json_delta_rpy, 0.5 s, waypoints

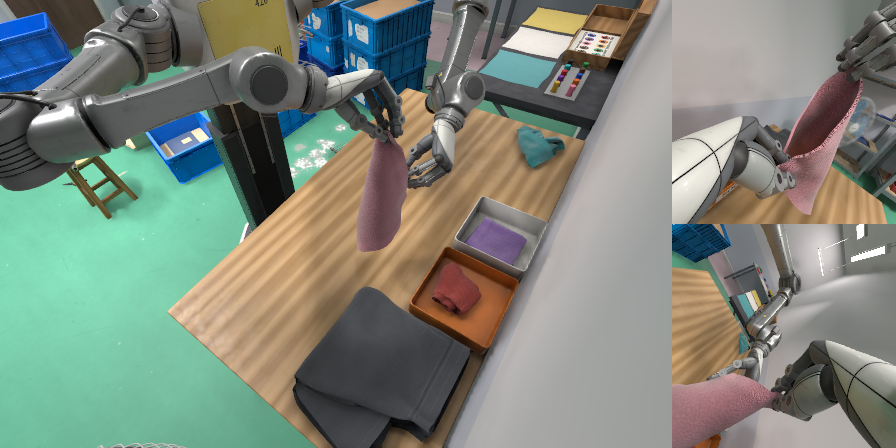R 616 -27 1233, 53 34 -78, -18 94 29, 0, tips 17 42 135, 27 54 136, 6 54 137, -11 51 132. L 602 46 1068, -35 -75 -57, -91 42 0, 0, tips 17 -41 135, 24 -56 136, 6 -56 136, -11 -52 132. Base. Camera 955 -396 1601, -51 36 -78, 64 76 -7

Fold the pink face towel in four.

{"right": {"position": {"x": 0.7, "y": -3.9, "z": -6.1}, "rotation": {"roll": -6.2, "pitch": 3.2, "yaw": -15.7}, "thumb": {"thumb_x": 1.9, "thumb_y": 19.2, "thumb_z": -7.2}, "index": {"index_x": -4.2, "index_y": -11.4, "index_z": -4.8}, "middle": {"middle_x": -0.4, "middle_y": -7.6, "middle_z": -4.2}}, "left": {"position": {"x": -5.8, "y": 22.7, "z": 9.2}, "rotation": {"roll": 5.1, "pitch": -2.2, "yaw": 5.0}, "thumb": {"thumb_x": 2.5, "thumb_y": -21.3, "thumb_z": -7.8}, "index": {"index_x": -2.6, "index_y": 13.7, "index_z": -5.7}, "middle": {"middle_x": -0.5, "middle_y": 7.2, "middle_z": -3.8}, "ring": {"ring_x": 0.0, "ring_y": 0.1, "ring_z": 0.0}}}
